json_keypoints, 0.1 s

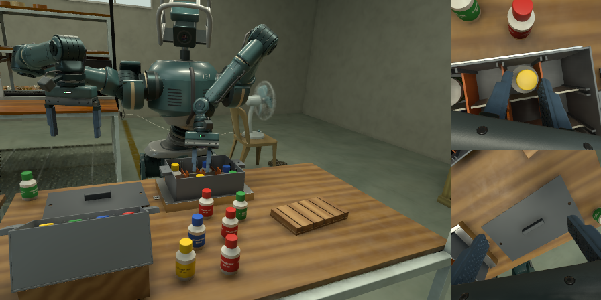R 395 -388 265, 0 -1 -100, -32 -95 1, 99. L 372 -31 114, 43 -16 -89, -35 -94 0, 33. Base. Camera 1243 -317 492, -87 37 -32, 37 93 6
{"right": {"points": [394.6, -386.8, 384.6, 413.8, -331.2, 264.2, 376.2, -444.1, 264.9]}, "left": {"points": [320.1, -12.1, 220.9, 362.8, -55.5, 114.2, 381.1, -6.1, 114.4]}, "base": [0.0, 0.0, 0.000]}

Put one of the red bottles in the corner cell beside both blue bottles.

{"right": {"points": [407.3, -334.9, 365.7, 427.8, -284.8, 245.3, 387.1, -386.9, 246.1]}, "left": {"points": [324.8, 15.5, 258.2, 364.2, -26.6, 149.8, 382.6, 22.8, 150.1]}, "base": [-0.2, 0.0, 0.000]}
